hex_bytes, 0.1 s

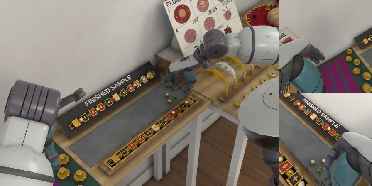R 119 863 1035, -5 99 -11, -91 0 42, 0, tips 23 41 133, 27 69 136, 9 53 81. L -280 610 531, 0 100 0, 73 0 -69, 119, tips 22 14 152, 30 -130 154, 6 -130 154. Base. Camera 1689, -3 64 76, 100 5 0

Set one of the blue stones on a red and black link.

9507D78167E87EE8D2FEE80080080080080080080080E7EF800800800800800800000800800800800800800800800800800800800
